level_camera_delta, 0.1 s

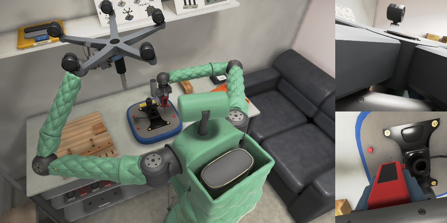R -59 1221 1228, 0 100 0, -90 0 -43, 42. L -236 619 959, 87 -7 49, 49 0 -87, 49. Base. Camera 2251, -2 74 67, 100 3 0

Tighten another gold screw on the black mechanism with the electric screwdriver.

R518500459499500500490 L501496500500500501490
